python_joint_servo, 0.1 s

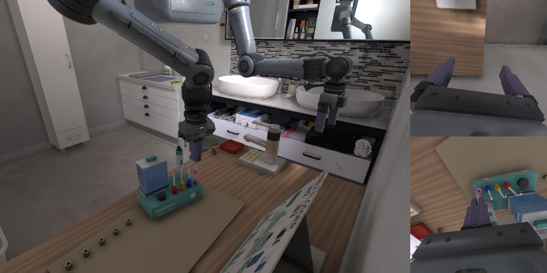R joints 67 41 -115 108 -56 -28 -25, 324 -199 964, 0 0 -100, -5 -100 0, 3. L joints 15 1 1 84 5 -99 -6, 517 266 1013, 0 0 -100, 0 100 0, 94. Torso joints 672. Base. Camera 823 -595 1320, -69 60 -41, 65 76 0
right.servo_j([1.178, 0.707, -2.006, 1.881, -0.977, -0.485, -0.429])
right.gripper.move(0.003)
left.servo_j([0.258, 0.019, 0.011, 1.474, 0.095, -1.732, -0.110])
left.gripper.move(0.094)
torso.move(0.672)
base.move(0.000, 0.000, 0.000)

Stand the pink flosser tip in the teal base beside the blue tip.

right.servo_j([1.173, 0.711, -2.008, 1.880, -0.963, -0.490, -0.443])
right.gripper.move(0.000)
